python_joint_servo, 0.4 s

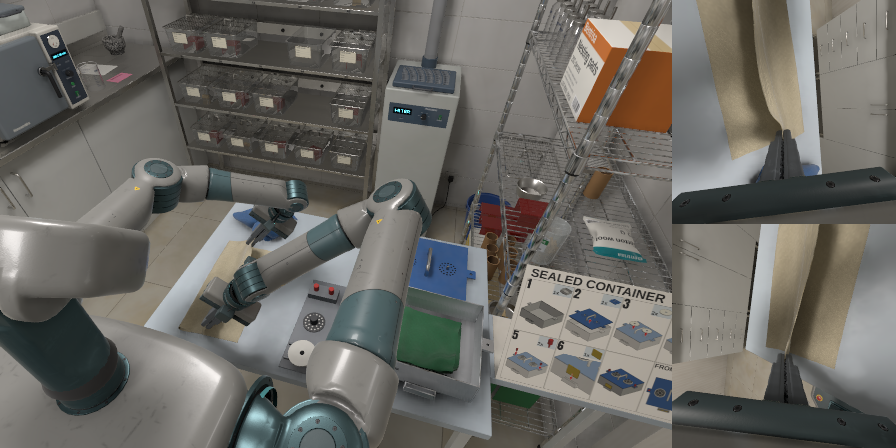R joints 96 7 -122 123 -134 30 137, 390 161 68, -3 59 -81, 4 -81 -59, 2. L joints 88 9 -112 68 79 -101 63, 689 180 67, -3 59 -81, -4 81 59, 2. Torso joints 760. Base. Camera -52 -285 912, 71 19 -68, 27 -96 2
right.servo_j([1.674, 0.116, -2.137, 2.143, -2.330, 0.530, 2.398])
right.gripper.move(0.002)
left.servo_j([1.532, 0.161, -1.946, 1.188, 1.380, -1.760, 1.091])
left.gripper.move(0.002)
torso.move(0.760)
base.move(0.000, 0.000, 0.000)

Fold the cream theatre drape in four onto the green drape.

right.servo_j([1.577, 0.216, -2.146, 2.144, -2.380, 0.519, 2.300])
right.gripper.move(0.003)
left.servo_j([1.480, 0.069, -1.972, 1.058, 1.370, -1.748, 1.084])
left.gripper.move(0.003)
torso.move(0.762)
